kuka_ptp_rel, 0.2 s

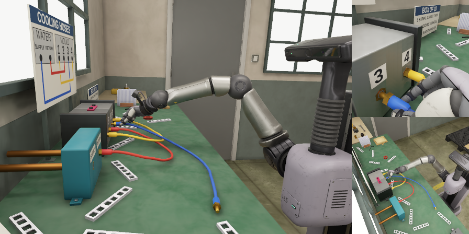R joints 154 17 -10 78 122 25 -65, 644 -389 927, 71 14 -70, 20 -98 2, 6, tips 14 25 104, 13 49 105, 5 38 52, -9 36 47. Torso joints 502. Base. Camera 565 587 1184, -14 -96 -23, -99 14 4

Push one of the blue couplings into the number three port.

PTP_REL {A1 -0.03, A2 0.01, A3 0.09, A4 -0.12, A5 0.03, A6 0.12, A7 -0.07}
GRIP(0.0)
SET_thumb({thumb_x -0.1, thumb_y 4.9, thumb_z -2.4})
SET_index({index_x 1.4, index_y -5.4, index_z -3.3})
